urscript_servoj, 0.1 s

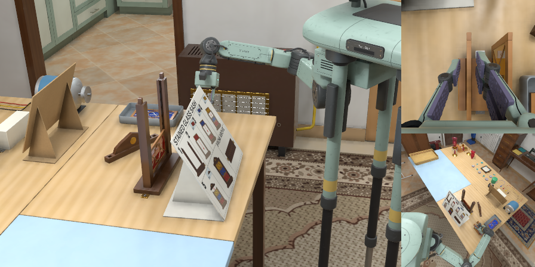R joints 40 84 -77 95 -70 93 -66, 694 153 96, -25 38 -89, 83 56 0, 26. Torso joints 605. Base. Camera -883 1512 1056, 68 -58 -45, -66 -75 -4
servoj([0.6943, 1.4645, -1.3411, 1.6643, -1.2170, 1.6289, -1.1473])
rq_move(201)
set_torso([0.605])
set_base([0.000, 0.000, 0.0000])

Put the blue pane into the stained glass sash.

servoj([0.6978, 1.4499, -1.3556, 1.6694, -1.2337, 1.6168, -1.1538])
